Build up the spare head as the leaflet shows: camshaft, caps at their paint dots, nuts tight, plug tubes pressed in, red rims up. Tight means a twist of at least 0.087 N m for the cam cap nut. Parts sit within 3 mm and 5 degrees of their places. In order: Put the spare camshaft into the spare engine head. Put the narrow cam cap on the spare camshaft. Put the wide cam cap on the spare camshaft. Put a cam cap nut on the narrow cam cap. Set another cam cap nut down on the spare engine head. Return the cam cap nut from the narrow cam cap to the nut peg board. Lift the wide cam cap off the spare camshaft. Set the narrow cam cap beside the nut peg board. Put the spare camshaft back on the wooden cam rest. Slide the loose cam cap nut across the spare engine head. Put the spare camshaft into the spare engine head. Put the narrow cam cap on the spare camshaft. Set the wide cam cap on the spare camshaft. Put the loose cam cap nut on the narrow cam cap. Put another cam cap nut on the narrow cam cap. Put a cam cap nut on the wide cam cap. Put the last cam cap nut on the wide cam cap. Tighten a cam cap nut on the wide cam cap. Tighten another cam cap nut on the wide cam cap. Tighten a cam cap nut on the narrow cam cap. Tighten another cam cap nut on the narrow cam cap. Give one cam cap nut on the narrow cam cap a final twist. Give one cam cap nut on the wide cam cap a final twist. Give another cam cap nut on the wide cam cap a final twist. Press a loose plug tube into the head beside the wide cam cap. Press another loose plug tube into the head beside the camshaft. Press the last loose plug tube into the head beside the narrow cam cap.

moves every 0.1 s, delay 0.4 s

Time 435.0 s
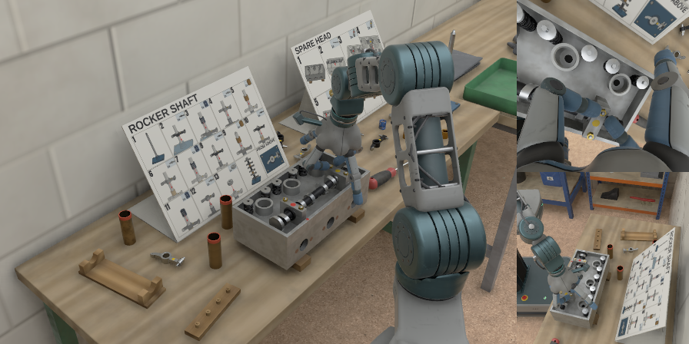C534 R539693536489598518585500552014t500483628i616500645m500517628r384500645e560595462

R500499500
R501492499500497500500
R503484497499491500500
R507485494499481501500
R509492491500471501500
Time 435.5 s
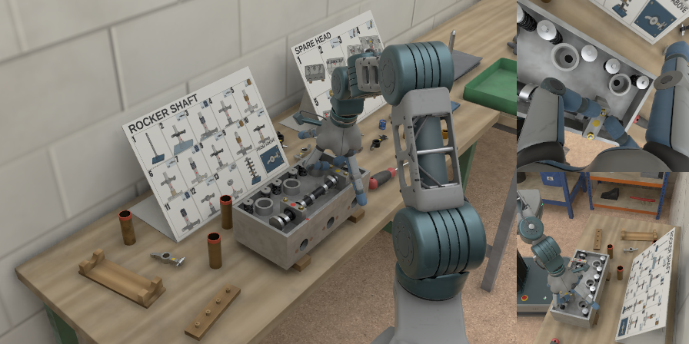C534 R539693536489598518585500552014t500483628i623500639m500517627r377500639e560595462

R511497490500467502500
R511498489500466502500
R511499491501469503500
R509501492502473503500
